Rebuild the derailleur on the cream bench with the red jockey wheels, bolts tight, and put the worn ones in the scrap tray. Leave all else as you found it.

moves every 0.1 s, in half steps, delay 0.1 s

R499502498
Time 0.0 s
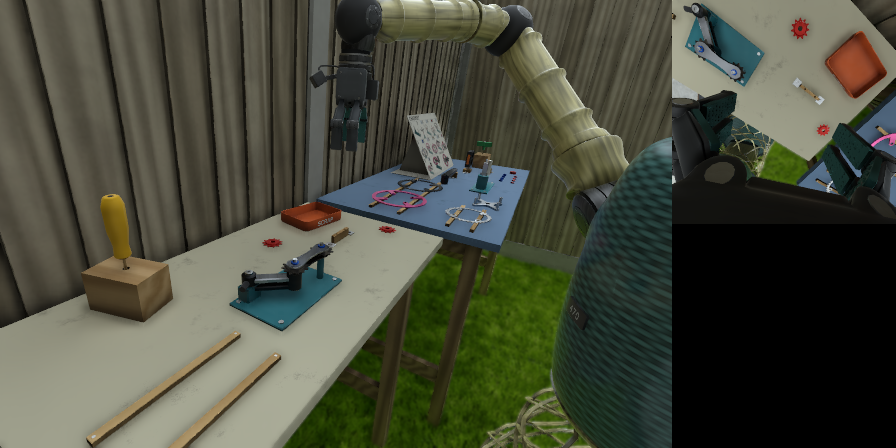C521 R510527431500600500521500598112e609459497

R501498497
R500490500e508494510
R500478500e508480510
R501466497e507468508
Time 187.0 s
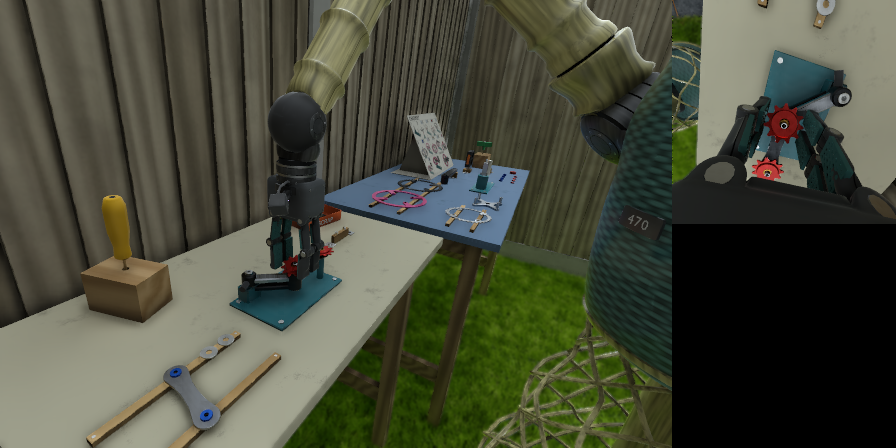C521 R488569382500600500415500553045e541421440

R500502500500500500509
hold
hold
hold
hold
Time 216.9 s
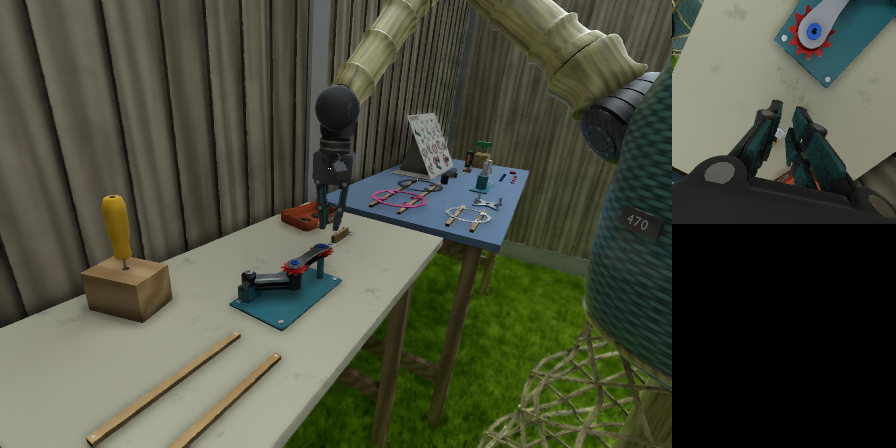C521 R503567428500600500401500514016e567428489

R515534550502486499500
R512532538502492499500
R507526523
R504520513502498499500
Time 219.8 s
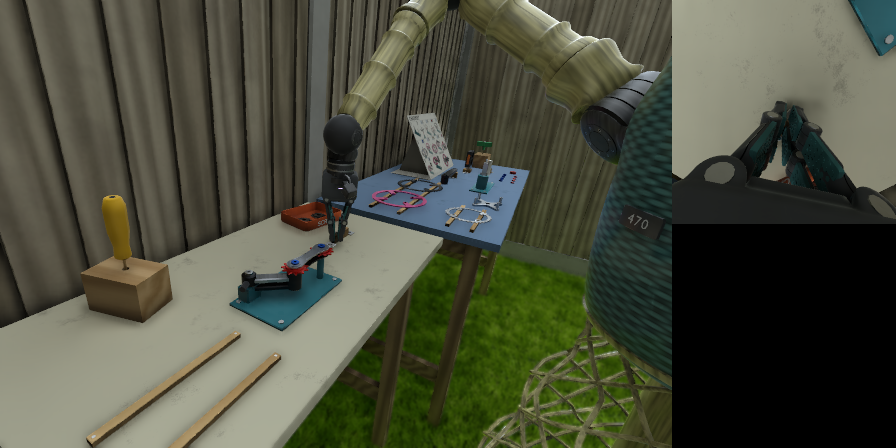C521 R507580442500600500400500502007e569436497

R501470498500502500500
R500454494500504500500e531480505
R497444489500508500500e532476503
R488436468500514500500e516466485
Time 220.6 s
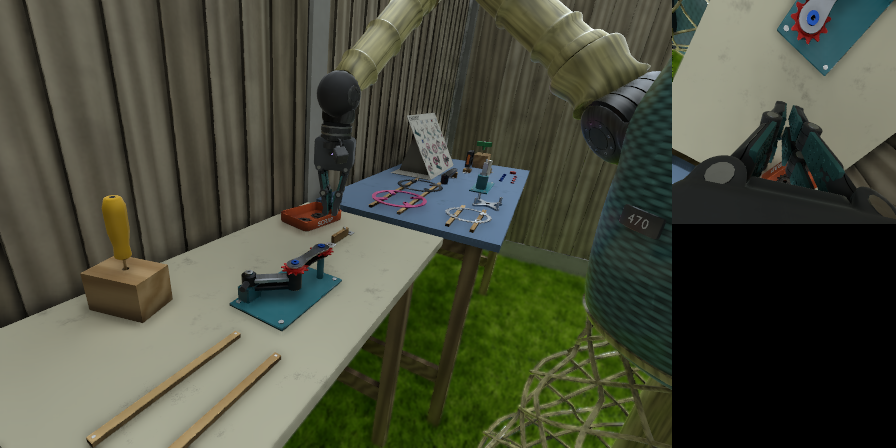C521 R502558428500600500402499518007e573425491

R466488408498516501500
R466490408498516501500
R465490406498516501500
R467490405500516500500e455490428
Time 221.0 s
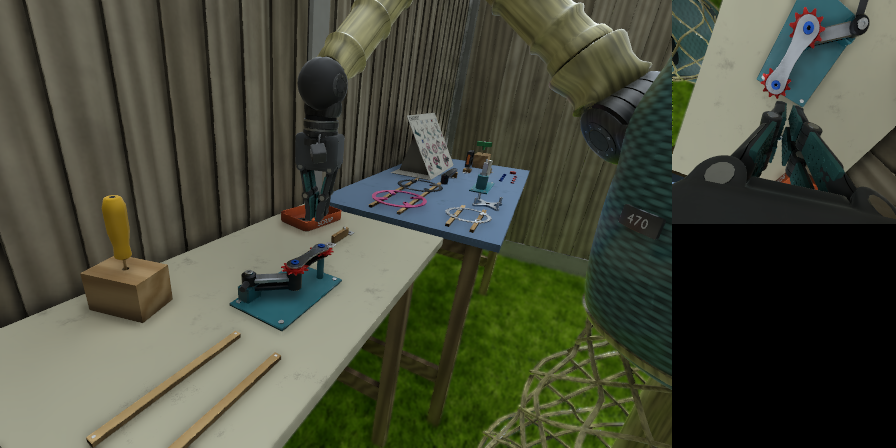C521 R495555408500600500405500531007e561420473

R468490409500516500500
R468494414498516501500
R471502417498518501500
R475510430498516501500
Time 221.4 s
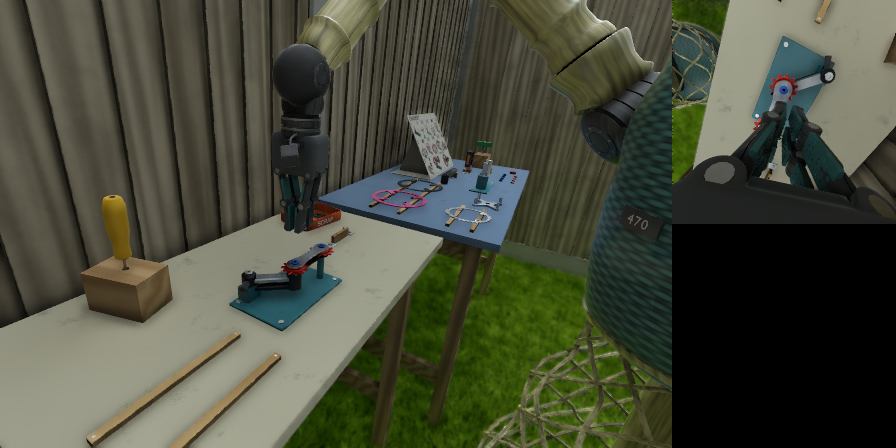C521 R488553388500600501409500542007e551418456

R479518444498514501500
R486526460498510501500e474510462
R491530476501508502500e478512475
R497528489e485510486
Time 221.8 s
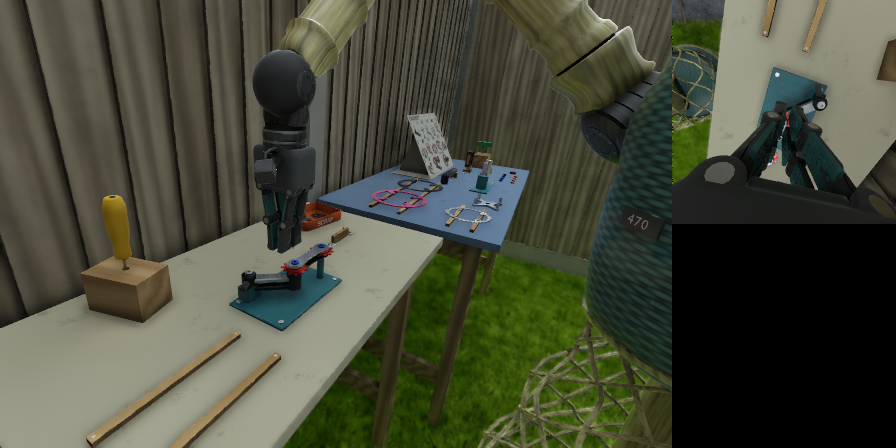C521 R484557377500600500414500551007e544419443

R499522498e494506494
Re498502499
hold
hold
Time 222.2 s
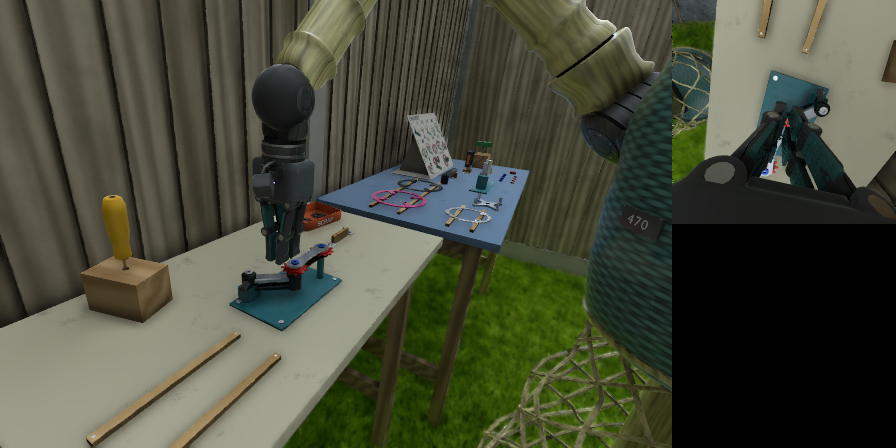C521 R483560376500600500415500552007e541421441

hold
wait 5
R506506506
R510510514500502500500
R509510510
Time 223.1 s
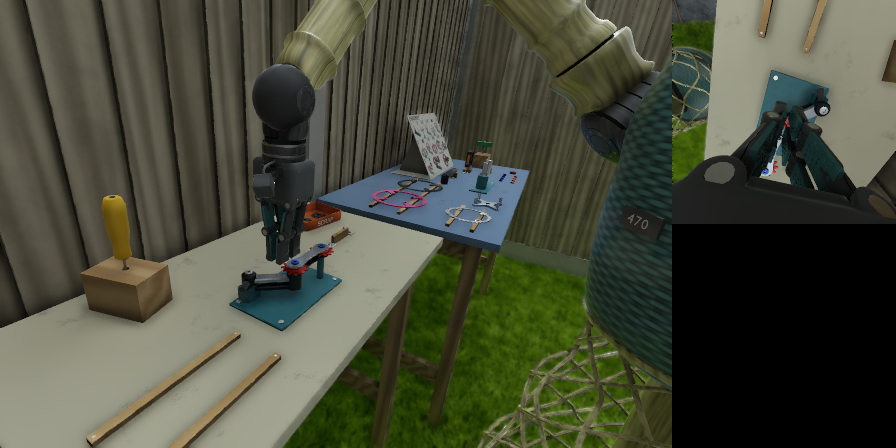C521 R484561377500600500415500552007e542421441

R503508503
R500508500
hold
R500504500
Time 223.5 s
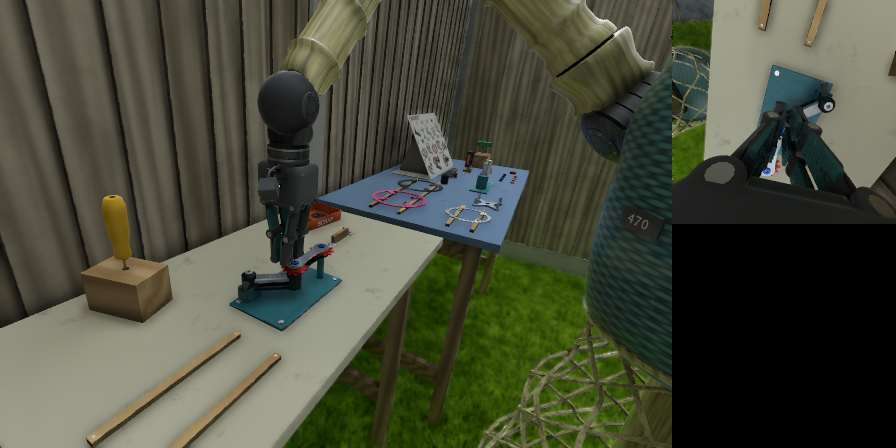C521 R485563378500600500415500553007e542421442

R500506500
R499508498
R499508498
hold
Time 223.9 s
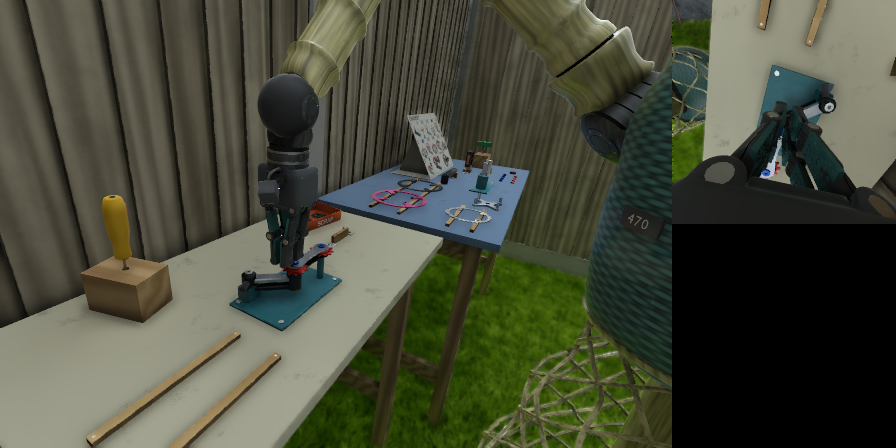C521 R485563378500600500415500553007e541421441

R502502499
hold
hold
R500504500
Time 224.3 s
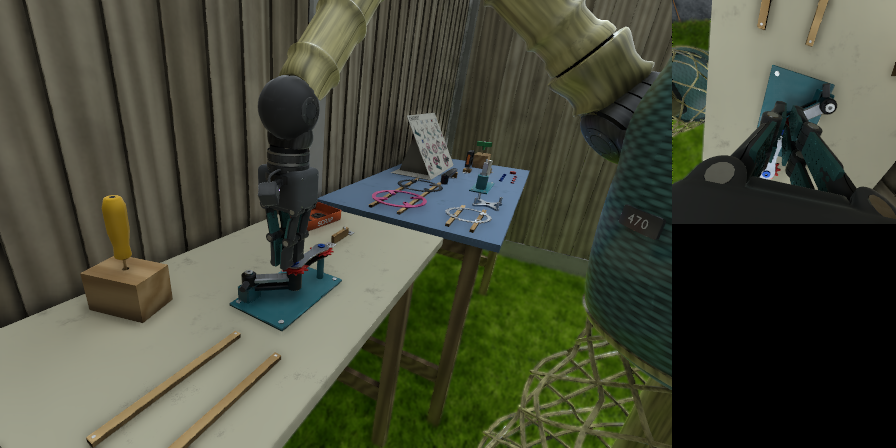C521 R485564378500600500415500553007e541421441

R500508500
hold
hold
hold
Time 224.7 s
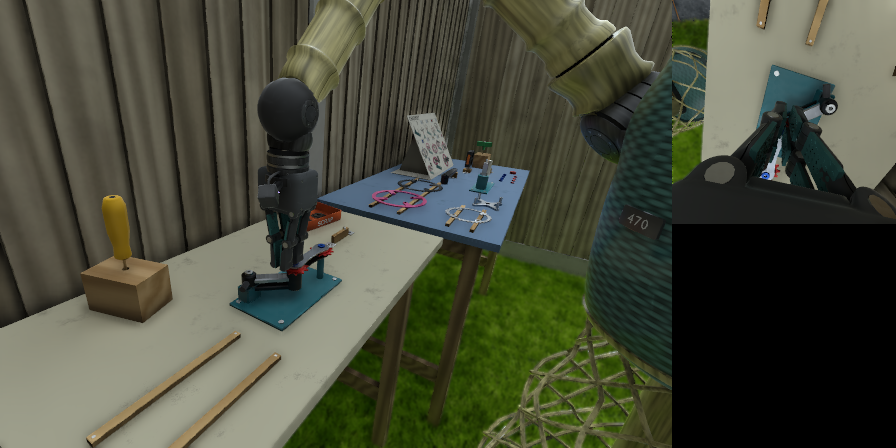C521 R485565378500600500415500553006e540422441

R502502499498500501510
hold
hold
hold
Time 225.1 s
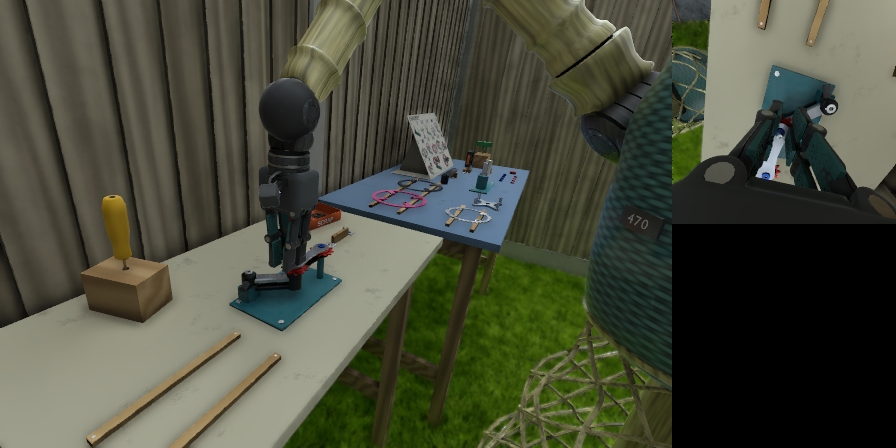C521 R485565378499600500415500553017e541422441

hold
hold
R500474500502496499500
R502446508502492499500
R514438533500486500500
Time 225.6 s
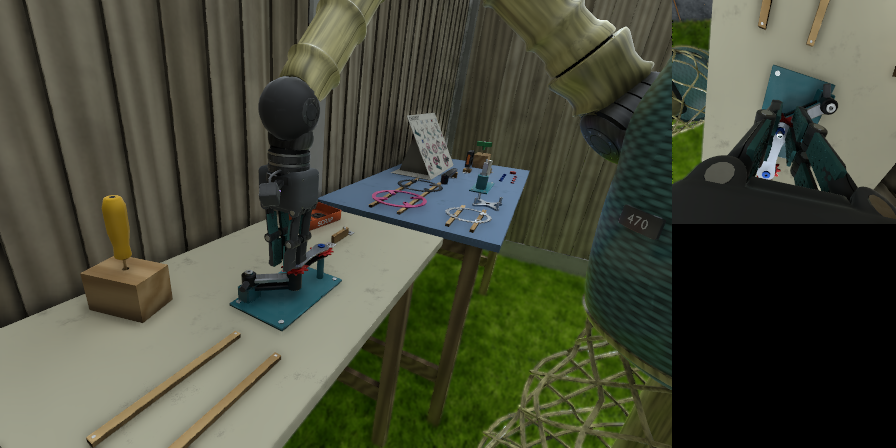C521 R485563378500600500414500551017e542421442

R525450561498480501500e553486584
R531482582499480498500e549500592
R534512592499480498500e542508583
R536528591500482500500e540512578
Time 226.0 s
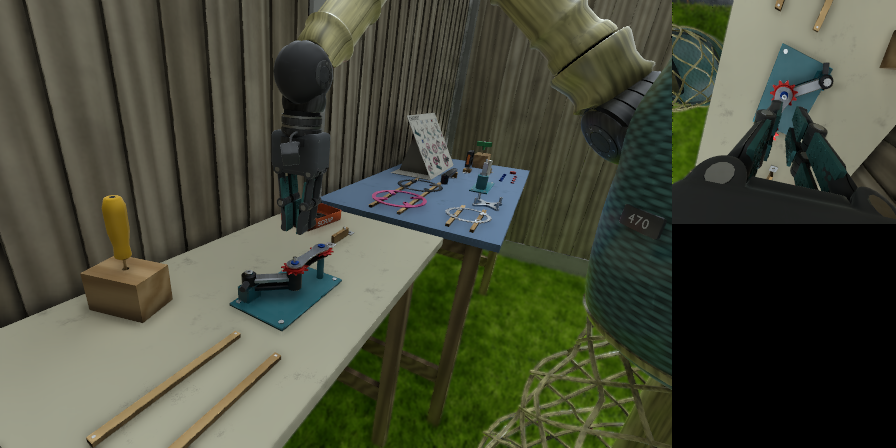C521 R490552390500600500408500540017e552418458

R538534591502484499500e537516574
R539536593502484499500e536520571
R537538593502484499500e540520571
R535538590502484499500e544522568
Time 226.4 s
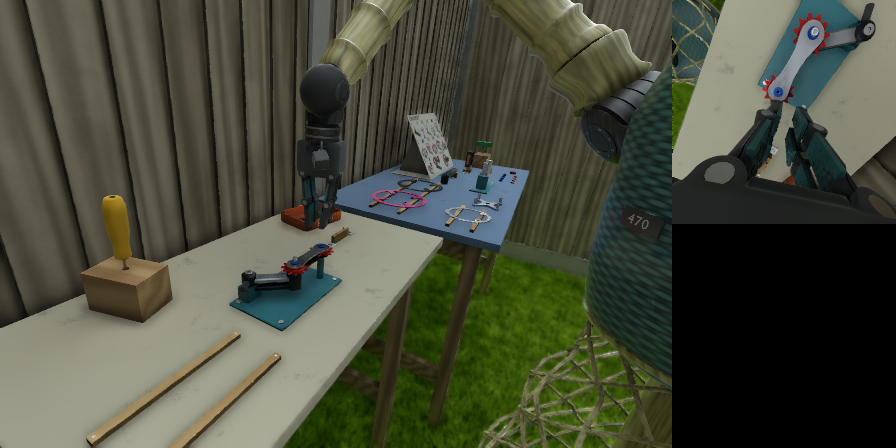C521 R497559411500600499404500527017e560421475

R535536590502484499500e546524568
R535534590502484499500e547524565
R534536586502484499500e548526563
R531536574500484500500
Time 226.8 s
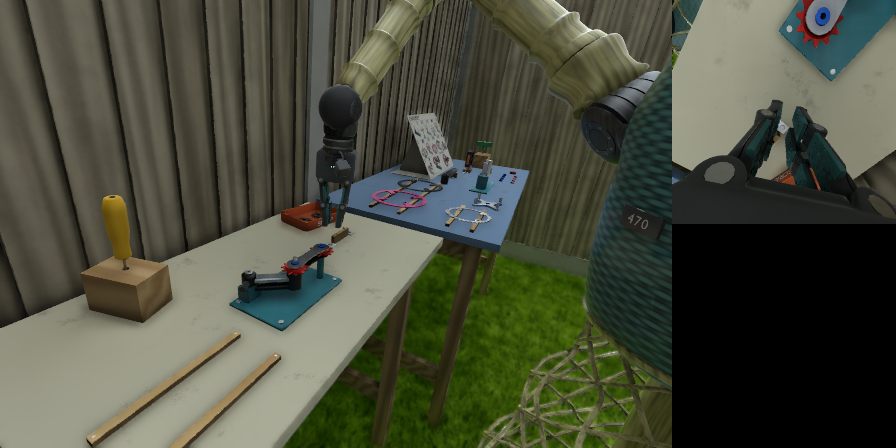C521 R505566431500600500401500515017e570427491

R525532563502486499500
R519528551502490499500
R513526538502494499500
R509522524502496499500
